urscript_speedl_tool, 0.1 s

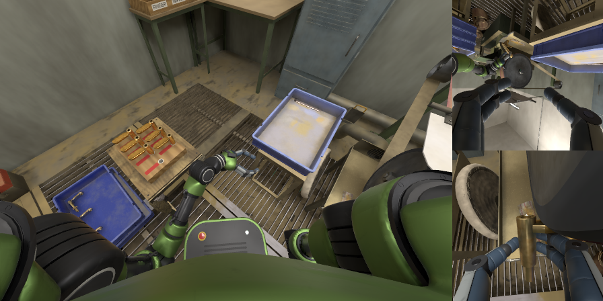R 643 793 149, 40 80 44, 74 -1 -67, 20, tips 0 -19 145, 12 18 146, -12 18 146. L 118 592 300, 94 35 1, -2 3 100, 51, tips 0 35 146, 12 -34 146, -12 -34 147. Base. Head -4 58. Camera 1284, 0 85 53, 100 0 0

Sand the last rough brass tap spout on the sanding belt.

speedl(in_tool([-0.006, 0.000, 0.008, 0.00, 0.00, 0.00]), a=5) # right
rq_move(244) # right
set_thumb([0.000, 0.000, 0.000]) # right
set_index([0.000, 0.000, 0.000]) # right
set_middle([0.000, 0.000, 0.000]) # right
speedl(in_tool([0.000, 0.000, 0.000, 0.00, 0.00, 0.00]), a=5) # left
rq_move(151) # left
set_thumb([0.000, 0.000, 0.000]) # left
set_index([0.000, 0.000, 0.000]) # left
set_middle([0.000, 0.000, 0.000]) # left
set_base([0.000, 0.000, 0.00])
set_head([0.00, 0.00])
